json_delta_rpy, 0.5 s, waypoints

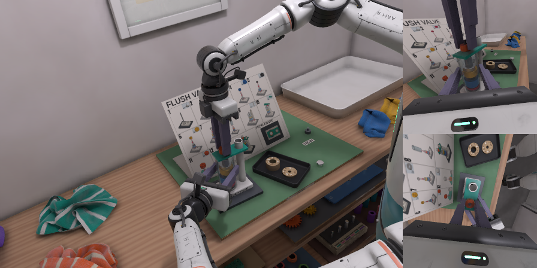R 532 -19 194, 0 0 -100, -87 50 0, 27. L 533 -17 115, 14 -97 -20, -99 -15 0, 56. Base. Camera 162 523 682, 53 -65 -55, -83 -54 -15

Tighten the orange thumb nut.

{"right": {"position": {"x": 0.8, "y": 0.3, "z": -0.8}, "rotation": {"roll": 0.0, "pitch": 0.0, "yaw": 0.9}, "grip": 0.29}, "left": {"position": {"x": 0.9, "y": 0.4, "z": -7.9}, "rotation": {"roll": 0.4, "pitch": 0.1, "yaw": 0.4}, "grip": 0.40}, "base": {"forward": -0.1, "left": 0.0, "turn_left": 0.0}}
